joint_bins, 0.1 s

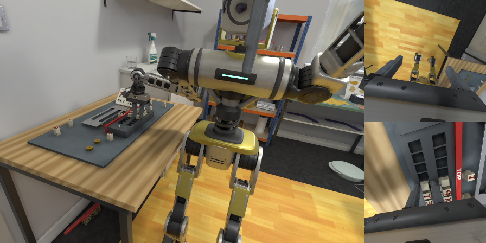R joints -56 -12 90 127 -121 104 -68, -110 -449 67, 0 0 -100, -1 -100 0, 27. L joints 141 11 -121 63 141 -101 42, 458 83 464, 0 0 -100, 0 -100 0, 110. Torso joints 406. Base. Camera 698 18 491, -87 -24 -43, -31 95 9

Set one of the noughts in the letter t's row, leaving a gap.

127 129 130 129 130 130 129 75 128 128 128 128 128 128 128 255 128 128 128 128
